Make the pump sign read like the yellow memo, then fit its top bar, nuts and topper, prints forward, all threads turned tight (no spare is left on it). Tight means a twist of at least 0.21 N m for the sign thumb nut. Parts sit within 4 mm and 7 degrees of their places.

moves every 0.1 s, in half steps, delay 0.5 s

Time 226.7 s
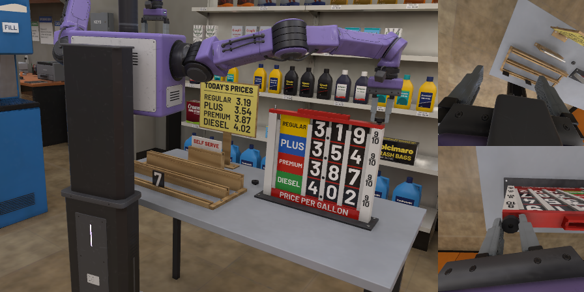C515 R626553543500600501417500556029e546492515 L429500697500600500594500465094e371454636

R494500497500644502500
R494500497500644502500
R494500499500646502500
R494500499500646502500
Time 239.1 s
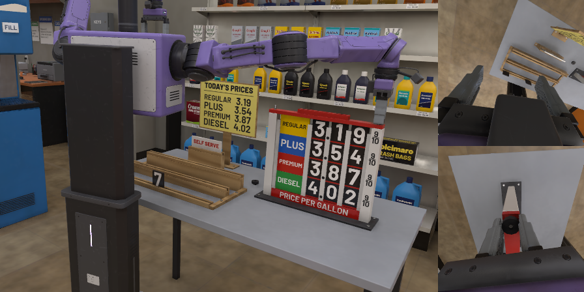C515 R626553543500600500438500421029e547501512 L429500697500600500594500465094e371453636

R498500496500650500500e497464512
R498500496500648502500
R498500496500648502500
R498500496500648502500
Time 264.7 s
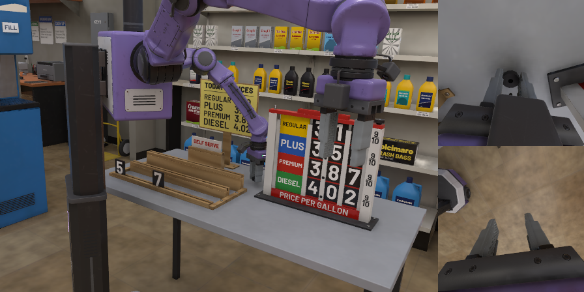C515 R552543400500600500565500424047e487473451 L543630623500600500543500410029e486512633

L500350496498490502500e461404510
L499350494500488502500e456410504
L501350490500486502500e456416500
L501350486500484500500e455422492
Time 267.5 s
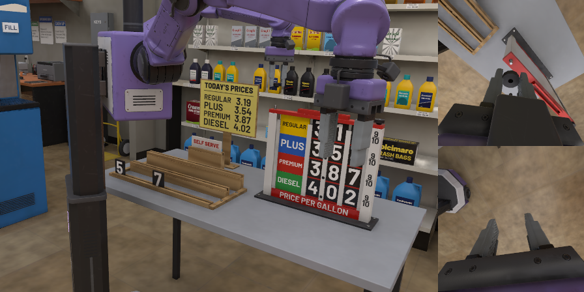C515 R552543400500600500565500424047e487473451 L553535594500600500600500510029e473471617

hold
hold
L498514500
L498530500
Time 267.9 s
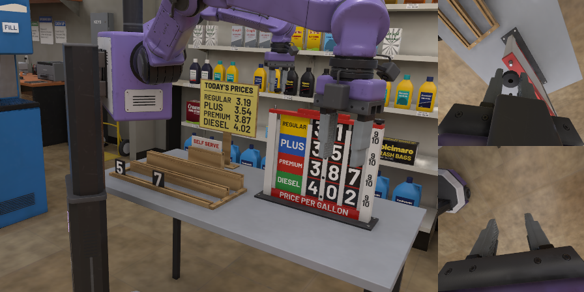C515 R552543400500600500565500424047e487473451 L553539593500600500598500520029e474472618

L498542500
L498546500
L498540500
L498532502
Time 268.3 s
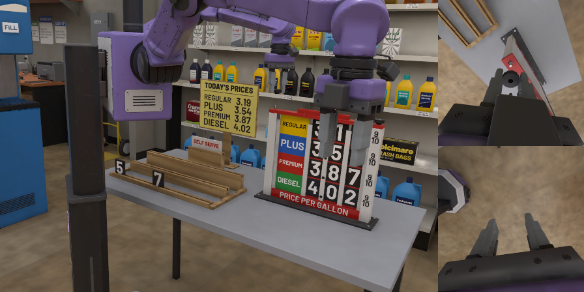C515 R552543400500600500565500424047e487473451 L553540593500600500598500520029e474472618

L498524502
L498520502
L500516500
L500516500
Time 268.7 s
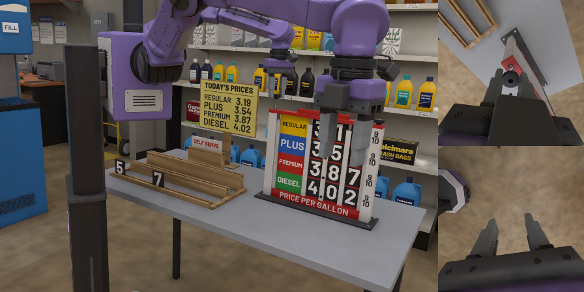C515 R552543400500600500565500424047e487473451 L553547593500600500598500520029e475473618

L500514500
L500512500
L500508500
hold
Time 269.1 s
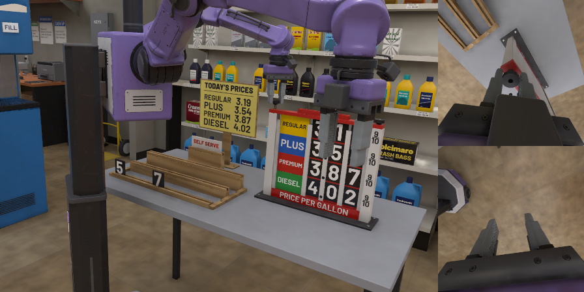C515 R552543400500600500565500424047e487473451 L553550594500600500598500520029e475474618

L498502500
hold
hold
hold
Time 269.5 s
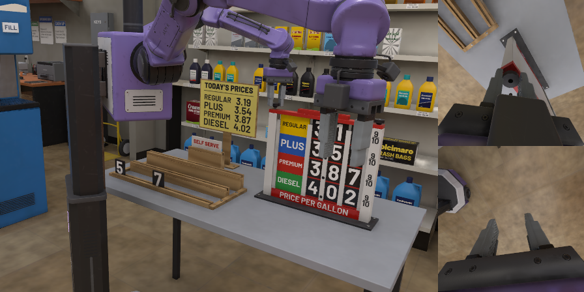C515 R552543400500600500565500424047e487473451 L553552594500600500598500520029e475475618

L498502500500544500500
L498502500500590500500e509512529
L498502500500628500500
L498502500500644500500
L498502500500648500500
L498502500500650500500e512526541
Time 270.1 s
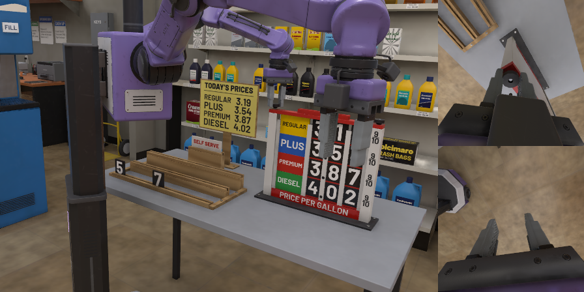C515 R552543400500600500565500424047e487473451 L553552594500600500598500520029e476475618

L498502500500652502500
L498502500498652502500
L498502500498652502500
L498502500500652500500e511534535
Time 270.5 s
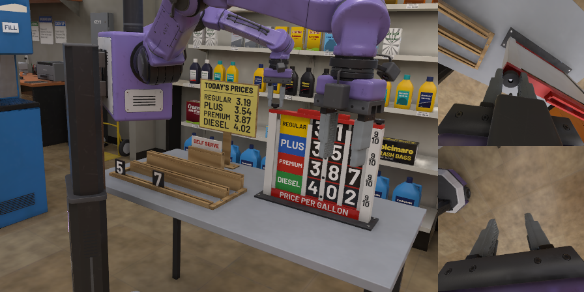C515 R552543400500600500565500424047e487473451 L553552594500600500590500457029e477477624

L498502500500652500500
L498502500500652500500
L498502500500650500500e511538527
L498502500500650500500
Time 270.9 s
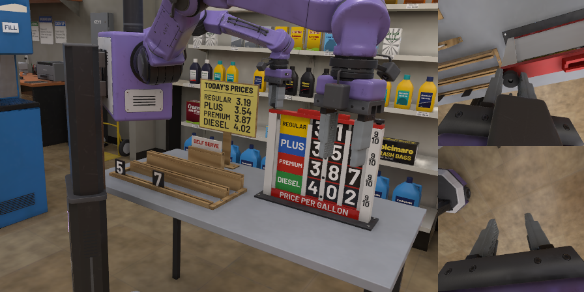C515 R552543400500600500565500424047e487473451 L553552593500600500521500402029e479482629

L498502500500650500500
L498502502500652500500e508540521
L498502502500652500500
L498502502500652500500
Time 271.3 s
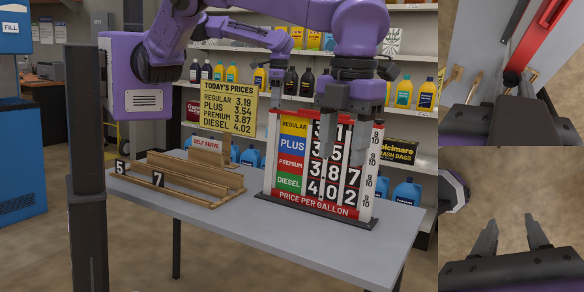C515 R552543400500600500565500424047e487473451 L553552593500600500452500412029e480487634

L498502502500652500500e508542515
L498502502500650500500
L498502502500650500500
L498502502500650500500e507544509
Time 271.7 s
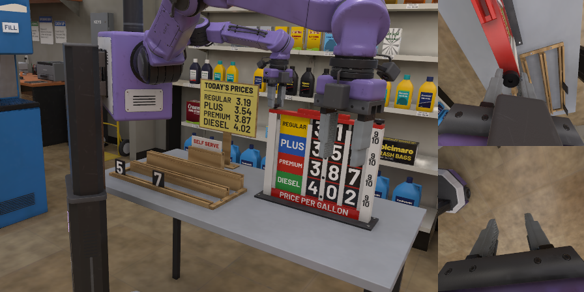C515 R552543400500600500565500424047e487473451 L553552593500600500403500474029e481492637

L498502502500652500500
L498502502500652500500
L498502502500652500500e504542504
L498502502500652500500
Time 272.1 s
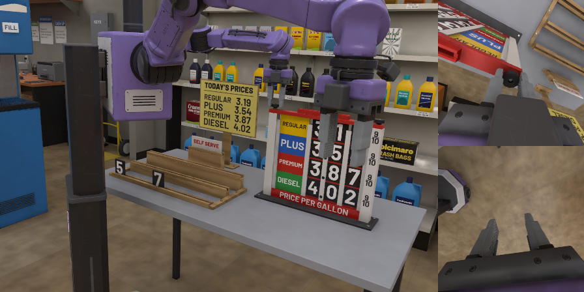C515 R552543400500600500565500424047e487473451 L553552593500600500415500552029e482498639

L498502500500652500500e504544500
L498502500500650500500
L498502500500650500500e504542496
L498504500500644500500
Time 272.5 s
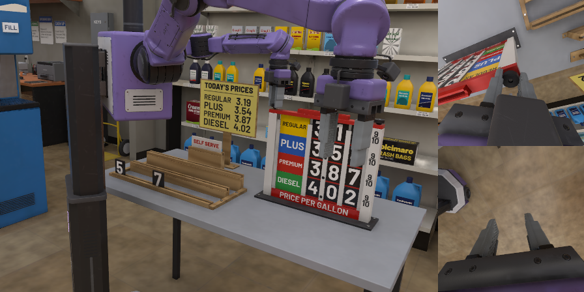C515 R552543400500600500565500424047e487473451 L553552593500600500479500598029e483504640

L498502500500606500500
L498502500500562500500
hold
L498502500500510500500
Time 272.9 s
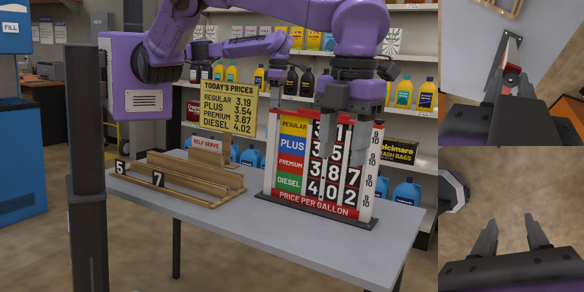C515 R552543400500600500565500424047e487473451 L553552593500600500557500583029e484510640

hold
hold
L498500500500500500500
hold
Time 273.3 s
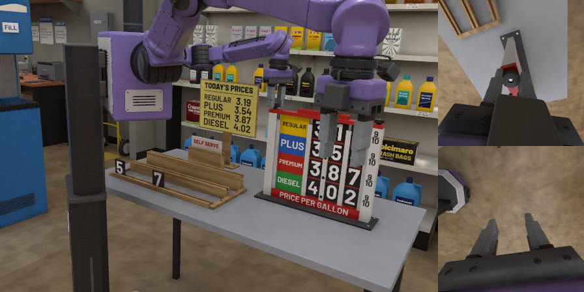C515 R552543400500600500565500424047e487473451 L553553593500600500591500541029e484513639

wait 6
L498500500500498500510
L498500500500486500500
L498502500500466500500
L500502502500428500500
L500502500500392500500e500476502
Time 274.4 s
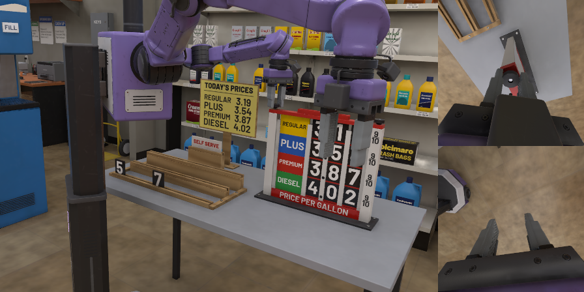C515 R552543400500600500565500424047e487473451 L553553593500600500592500539029e484513639

L500500502500366500500
L500500500500356500500
L500498502500352500500e494462503
L500500502500350500500
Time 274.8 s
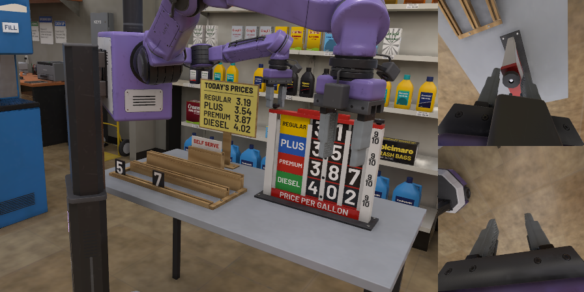C515 R552543400500600500565500424047e487473451 L552553593500600500585500553039e484512640

L500500502500350500500e496466498
L500498500500348500500
L500498500500350500500e494466497
L500498500500350500500
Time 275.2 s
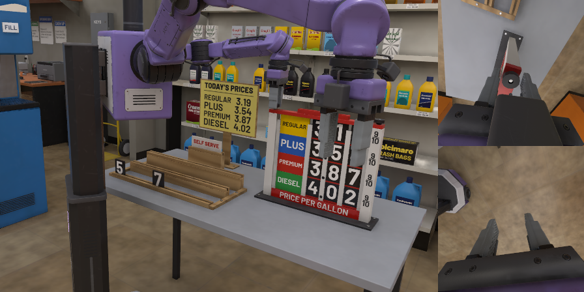C515 R552543400500600500565500424047e487472451 L553553593500600500527500596039e483507640

L500500500500350500500
L500500500500350500500e493464491
L498500500500348500500
L498500500500350500500
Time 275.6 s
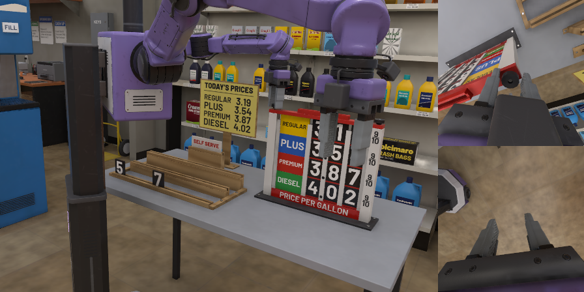C515 R552543400500600500565500424047e487473451 L553553593500600500448500586039e483501640

L498500500500350500500e492464485
L500498500500350500500
L500498502500350500500
L500498502500350500500e492466479
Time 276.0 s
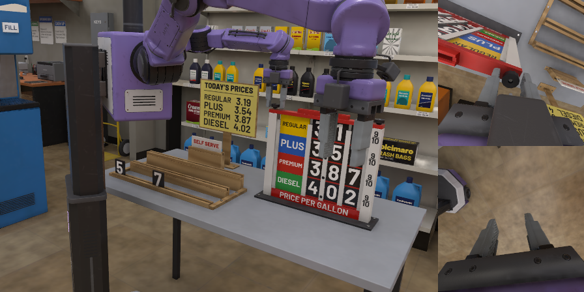C515 R552543400500600500565500424047e487473451 L553553593500600500402500521039e482495638

L500500502500350500500
L500500500500350500500
L500500500500350500500e491470473
L500498500500350500500
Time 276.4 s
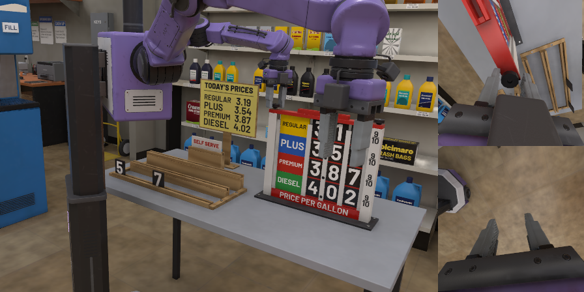C515 R552543400500600500565500424047e487473451 L553553593500600500418500443039e480489635

L500498500500348500500
L500500502500350500500e491474469
L500500502500356500500
L500500502500368500500
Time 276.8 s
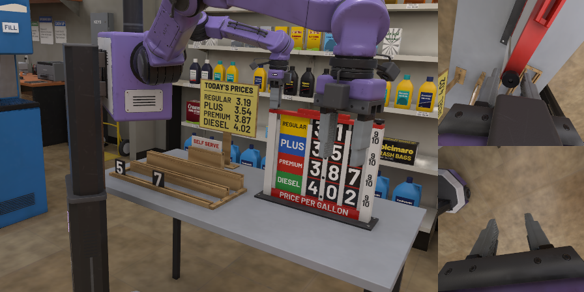C515 R552543400500600500565500424047e487473451 L553553593500600500485500401039e479484631

L500500500500394500500
L500498500500420500482
L500498500500448500500
L498498502500476500500
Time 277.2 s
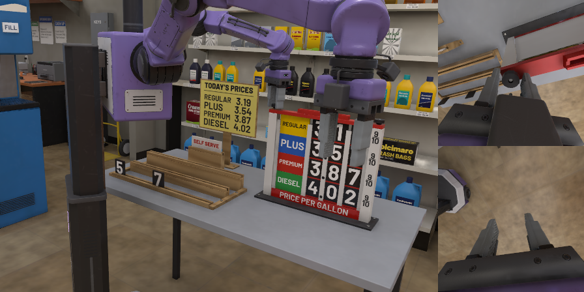C515 R552543400500600500565500424047e487473451 L553553593500600500568500427039e478479626

L498498502500528498500e501502514
L498500502500580500500
L498500502500620500490
L498500502498638500500
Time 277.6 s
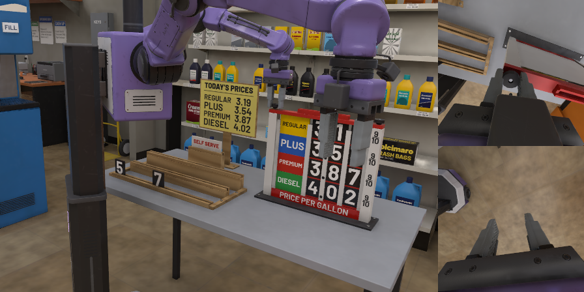C515 R552543400500600500565500424047e487473451 L553553593499600500593501463029e477477622

L498500502498644500500e510526539
L500500502498646500500
L500500502498646500500
L500500500498646500500e509534533
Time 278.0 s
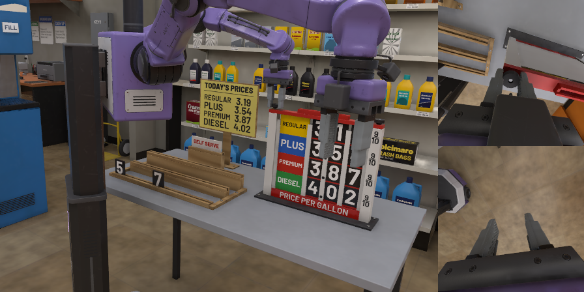C515 R552543400500600500565500424047e487473451 L553553593500600500577500437029e477478624

L500500500498646500500
L500500500498646500500
L500500500498646500500e509536527
L500500500498646500500
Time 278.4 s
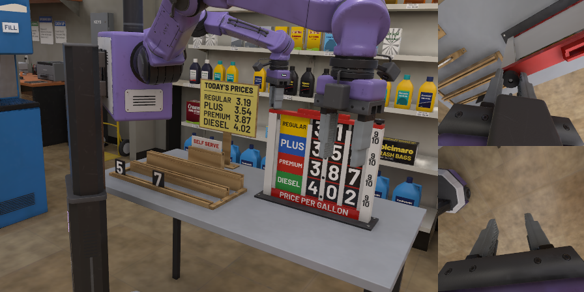C515 R552543400500600500565500424047e487473451 L553553593500600500500500400029e479482630

L498500500498646500500
L498500500500646500500e508538521
L498500500500646500500
L498500500500646500500
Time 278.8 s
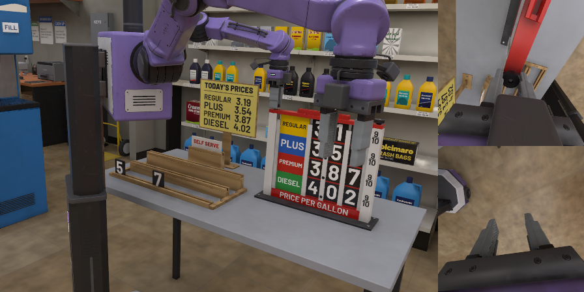C515 R552543400500600500565500424047e487473451 L553553594500600500429500430029e480487634

L498500500500646500500e509540511
L498500500500646500500
L498500500500646500500e509546509
L498500500500646500500
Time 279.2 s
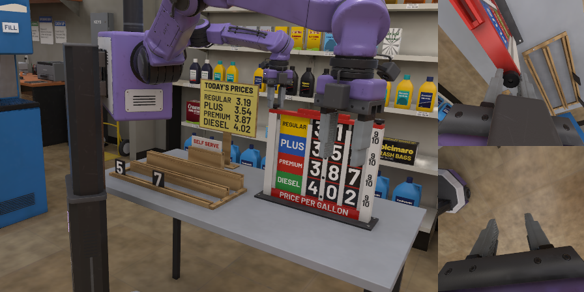C515 R552543400500600500565500424047e487473451 L553553594500600500400500491029e481493638

L498500500500646500500
L498500500500646500500e504538504
L498500500500646500500
L498500500500646500500e508540497
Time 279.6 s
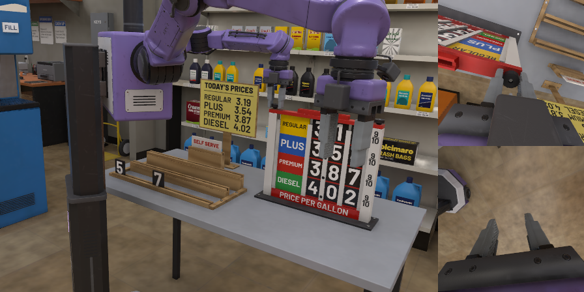C515 R552543400500600500565500424047e487473451 L553553594500600500424500565029e482499640

L496500500500646500500
L496500500500646500500e504540498
L496500500500646500500
L498500502500638500500
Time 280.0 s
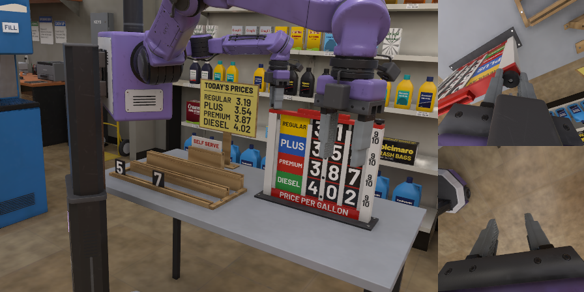C515 R552543400500600500565500424047e487473451 L553553593500600500503500600029e483505640

L498500502500602500500
L498500502500560500500
hold
hold
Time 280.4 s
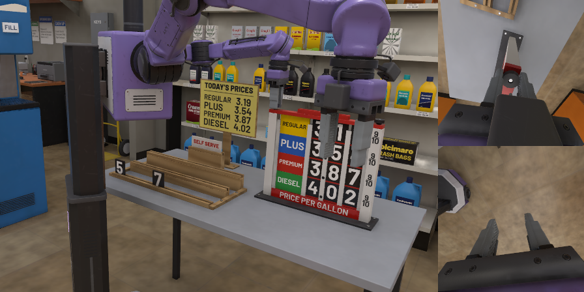C515 R552543400500600500565500424047e487473451 L553553593500600500566500575029e484511640

hold
hold
L498500502500484500511e502504500
L498500502500462500500
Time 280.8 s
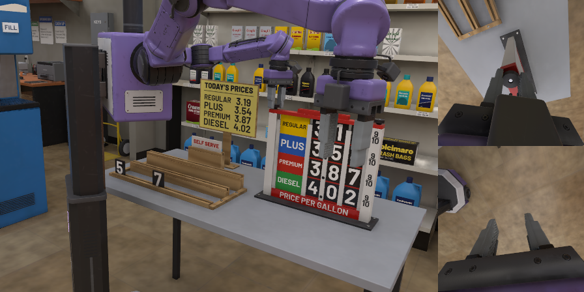C515 R552543400500600500565500424047e487473451 L553553593500600500592500539029e484513639

L498500502500424500500
L498500500500392500500e497474506
L500498500500368500500
L500498500500356500500e498464502
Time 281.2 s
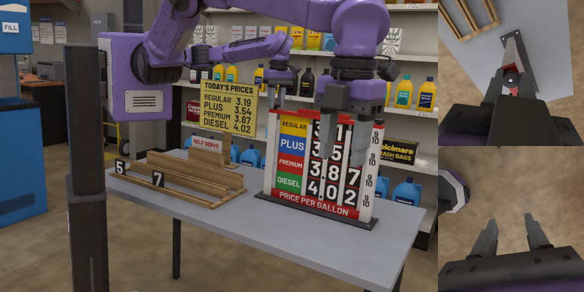C515 R552543400500600500565500424047e487473451 L553553593500600500592500539033e484513639

L500498500500350500500
L498500502500350500500e498464500
L498500502500350500500
L498500500500350500500e496468498
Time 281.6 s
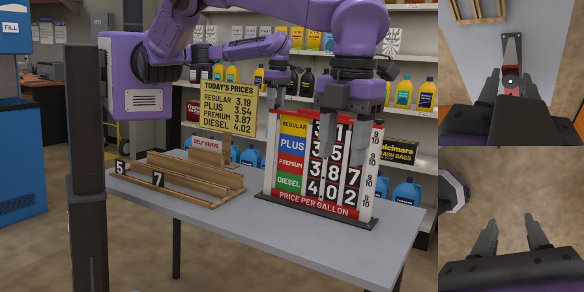C515 R552543400500600500565500424047e487473451 L553553593500600500555500584040e484510640

L500498500500350500500
L500500500500350500500
L500500500500350500500e495462490
L500500502500348500500
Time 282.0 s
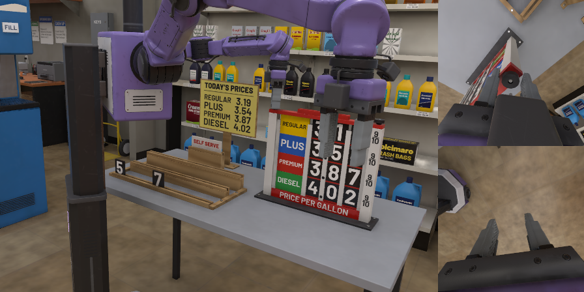C515 R552543400500600500565500424047e487473451 L552553593500600500487500599040e483504640

L500498502500348500500
L500498502500348500500e493464487
L500498500500350500500
L500500500500350500500
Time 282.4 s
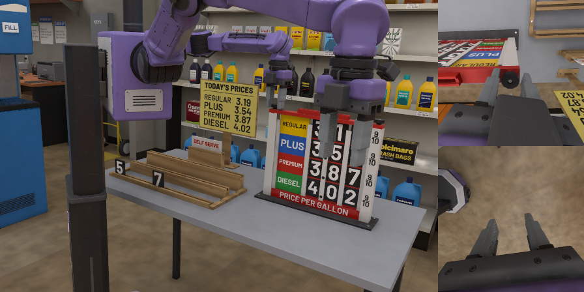C515 R552543400500600500565500424047e487473451 L553553593500600500419500558040e482498640

L500500500500350500500e492464479
L500500500500350500500
L500498500500350500500
L500498500500350500500e490468475
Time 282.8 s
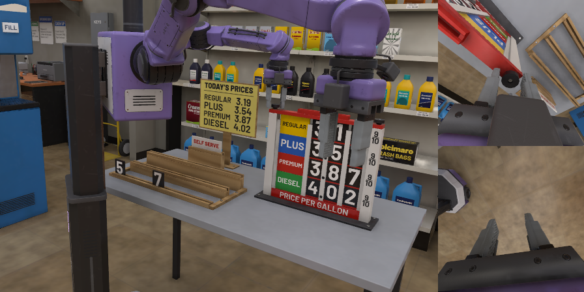C515 R552543400500600500565500424047e487473451 L553553594500600500402500480040e481492637

L500498502500350500500
L500500502500350500500
L500500502500350500500e491474473
L498500500500350500500
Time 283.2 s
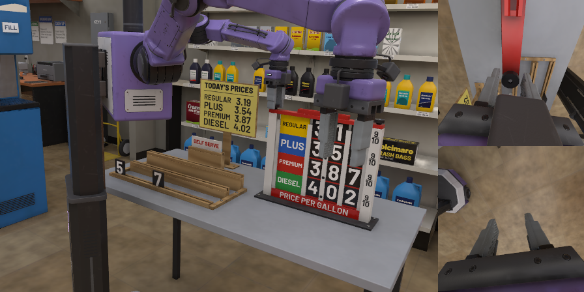C515 R552543400500600500565500424047e487473451 L553553593500600500447500415040e480486633

L498498500500358500500
L500498500500368500500
L500498500500394500500
L500498500500420500482
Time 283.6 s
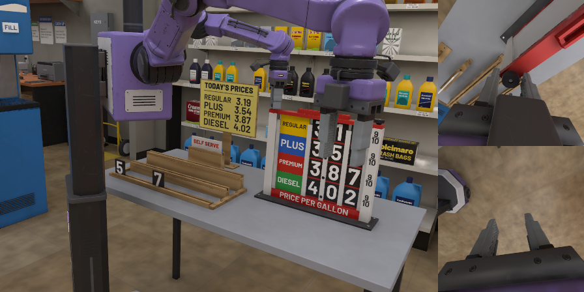C515 R552543400500600500565500424047e487473451 L553553593500600500526500403040e479482629

L500500502500448500500
L500500502500476500500
L498500502500528498500e502504516
L498500502500580498500
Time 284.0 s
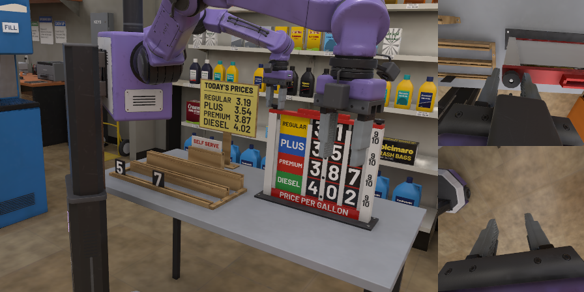C515 R552543400500600500565500424047e487473451 L553553593499600500584500445040e477478624

L498500502500620500490
L500500502500638500500
L500500502498644500500e510528537
L500500502498646500500
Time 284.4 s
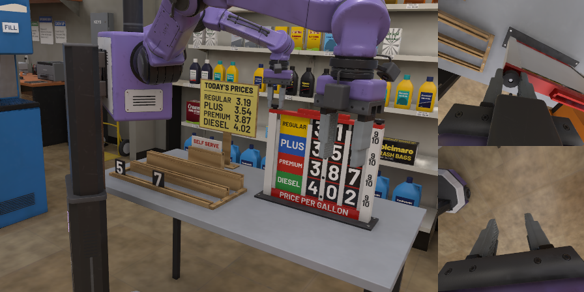C515 R552543400500600500565500424047e487473451 L553553593500600500590500457029e477477622

L500500502498646500500
L500500502500646500500e509532533
L500500500500646500500
L500500500498646500500
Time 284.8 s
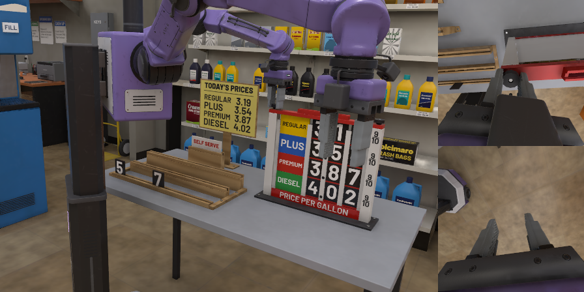C515 R552543400500600500565500424047e487473451 L553553593500600500548500412029e478480627

L500500500498646500500e509536527
L500500500498646500500
L500500500498646500500
L500500500498646500500e508540519
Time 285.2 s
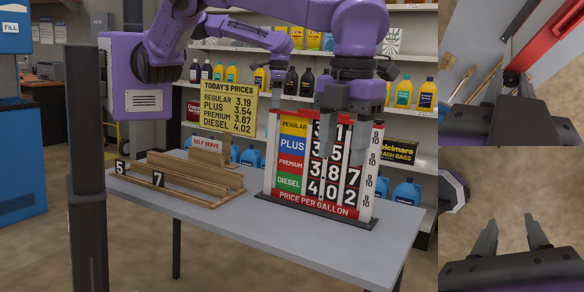C515 R552543400500600500565500424047e487473451 L552553593500600500471500404029e480485632

L500500500498646500500
L498500498498646500500
L498500498500646500500e507540513
L498500498500646500500
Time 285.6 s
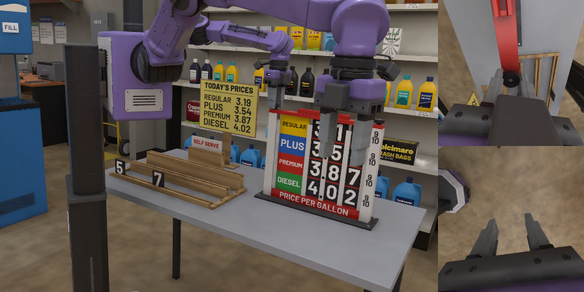C515 R552543400500600500565500424047e487473451 L553553594500600500411500453029e481490636

L498500498500646500500
L498500498500646500500e507542507
L496500500500646500500
L496500500500646500500
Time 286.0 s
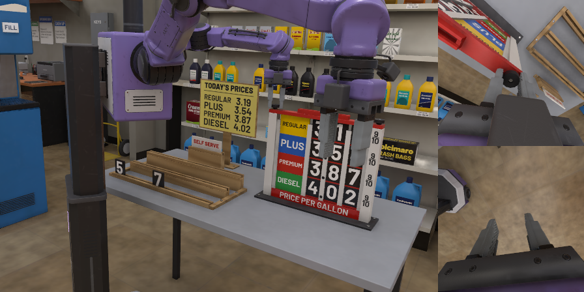C515 R552543400500600500565500424047e487473451 L553553594500600500405500530029e482496639

L496500500500646500500e504538504
L496500500500646502500
L496500500500646502500e502542498
L496500500500646502500
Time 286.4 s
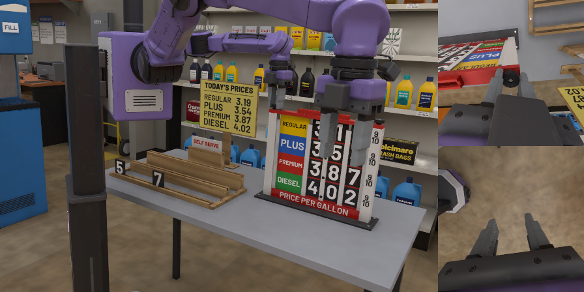C515 R552543400500600500565500424047e487473451 L553553594500600500455500589029e483502640

L496502500500646500500
Re500498500 L496502502500640500500e504536496
L496500502500602500500
L496500502500560500500
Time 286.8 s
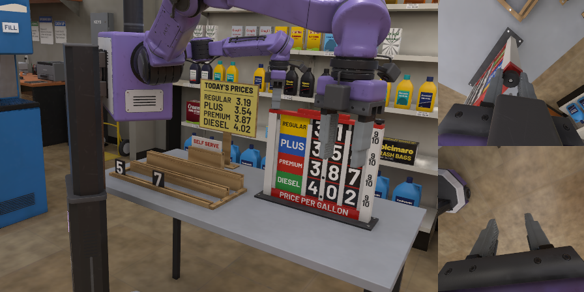C515 R552543400500600500565500424047e487473451 L553553593500600500541500591029e484508640

hold
hold
hold
hold
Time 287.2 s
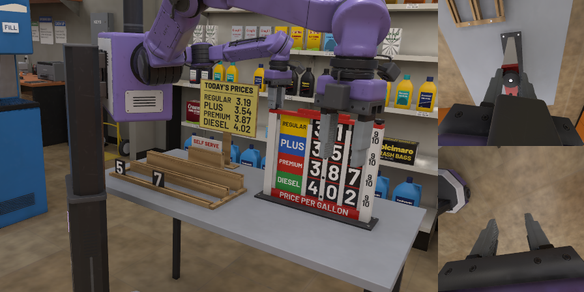C515 R552543400500600500565500424047e487473451 L553553593500600500589500545029e484513640

L498500502500500500500
hold
hold
hold
